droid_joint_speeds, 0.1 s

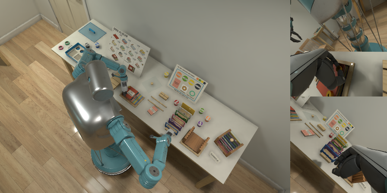R joints 35 102 -65 135 41 -28 47, 328 -361 972, 0 0 -100, 95 30 0, 11, tips 15 33 125, 22 60 126, 4 60 125. L joints 45 54 -77 103 94 -57 -79, 308 194 829, 1 0 -100, 38 93 1, 5, tips 18 -32 106, 18 -61 107, 7 -44 63. Torso joints 381. Base. Camera -90 -664 2438, 28 40 -87, 82 -57 1

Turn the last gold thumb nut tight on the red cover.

[0.00, 0.00, 0.00, 0.00, 0.00, 0.01, 0.00, 0.88, 0.000, 0.000, 0.000, 0.000, 0.000, 0.000, 0.000, 0.000, 0.000, 0.40, -0.63, -0.26, -0.48, -0.08, -1.23, -1.32, 1.00, 0.000, 0.000, 0.000, 0.000, 0.000, 0.000, 0.000, 0.000, 0.000, 0.000, 0.000, 0.000, 0.00]
